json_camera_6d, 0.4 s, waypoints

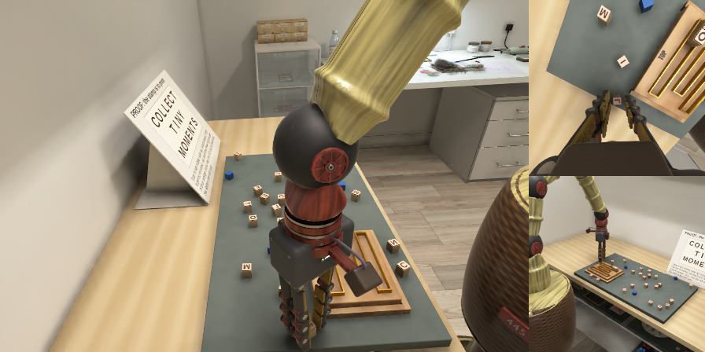R 63 208 461, 5 85 52, 83 -33 45, 28. Camera 472, -5 -85 -53
{"arm": {"position": [0.063, 0.208, 0.461], "rotation": [-0.558, -0.410, 0.721, 0.828, -0.327, 0.455], "gripper": 0.028}}

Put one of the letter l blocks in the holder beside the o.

{"arm": {"position": [0.063, 0.209, 0.462], "rotation": [-0.558, -0.411, 0.721, 0.828, -0.325, 0.456], "gripper": 0.000}}
